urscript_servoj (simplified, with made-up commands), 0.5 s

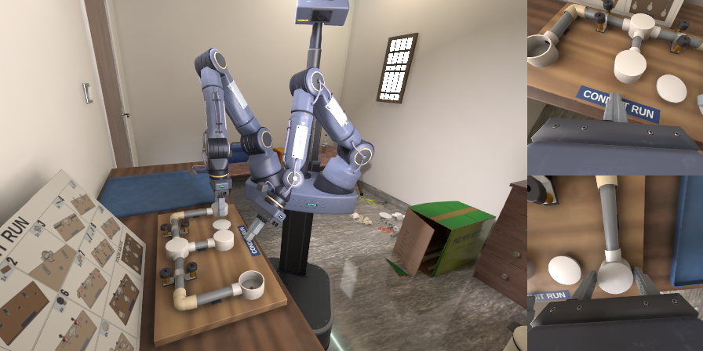R joints 24 19 12 133 -47 33 -96, 312 -274 43, 1 0 -100, -83 -56 -1, 67. L joints -64 64 -34 115 -29 -27 37, 442 -123 35, 51 -47 -72, -67 -74 1, 0. Torso joints 533. Base. Camera 1032 40 478, -91 -19 -36, -22 97 4
right: servoj([0.4175, 0.3316, 0.2090, 2.3171, -0.8180, 0.5707, -1.6746])
right: rq_move(99)
left: servoj([-1.1177, 1.1133, -0.5976, 2.0077, -0.4995, -0.4704, 0.6437])
left: rq_move(255)
set_torso([0.533])
set_base([0.000, 0.000, 0.0000])

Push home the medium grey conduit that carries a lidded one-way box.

right: servoj([0.5138, 0.1698, 0.2893, 2.1246, -0.5352, 0.8456, -2.0377])
left: servoj([-1.0966, 1.1392, -0.5789, 1.9972, -0.5180, -0.4272, 0.6530])
set_torso([0.531])
set_base([0.000, 0.000, -0.0002])
